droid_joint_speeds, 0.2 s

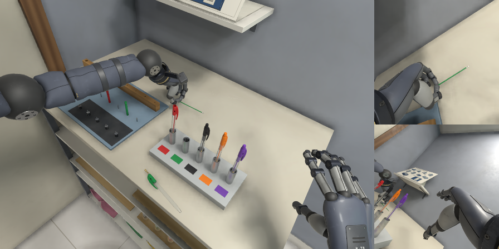R joints 11 61 -39 94 25 38 30, 542 -253 181, 67 61 -42, 31 28 91, 96, tips 15 -12 123, 21 106 124, 4 106 125, -13 107 122, -28 104 102. L joints 42 14 -30 56 22 -53 24, 706 185 20, 1 -12 -99, -100 -6 0, 0, tips 18 -38 106, 19 -51 108, 7 -44 64, -10 -42 58, -22 -41 52. Torso joints 817. Base. Camera 214 -182 553, 58 38 -72, 61 -79 8

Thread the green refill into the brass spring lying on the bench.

[0.00, 0.01, 0.01, 0.01, 0.01, -0.01, 0.00, 0.00, 0.000, 0.000, 0.000, 0.000, 0.000, 0.000, 0.000, 0.000, 0.000, 0.000, 0.000, 0.000, 0.000, 0.000, 0.000, -0.05, 0.23, 0.02, 0.39, 0.25, -0.21, -0.14, 1.00, 0.000, 0.000, 0.000, 0.000, 0.000, 0.000, 0.000, 0.000, 0.000, 0.000, 0.000, 0.000, 0.000, 0.000, 0.000, -0.002, 0.000, 0.000, 0.00]
